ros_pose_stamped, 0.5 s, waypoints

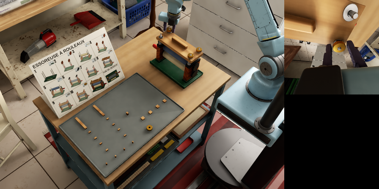R 592 99 208, 0 0 -100, 92 40 0, 36. Base. Camera -169 1056 1168, 45 -43 -78, -69 -72 0
pose: {position: {x: 0.5916, y: 0.0993, z: 0.2075}, orientation: {x: 0.548, y: 0.837, z: -0.001, w: 0.000}}
gripper: {position: 0.0361}
base: {forward: 0.0000, left: 0.0000, turn_left: 0.000}

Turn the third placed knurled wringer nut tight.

pose: {position: {x: 0.6029, y: 0.0925, z: 0.2081}, orientation: {x: 0.162, y: 0.987, z: 0.001, w: -0.003}}
base: {forward: 0.0000, left: 0.0005, turn_left: 0.000}
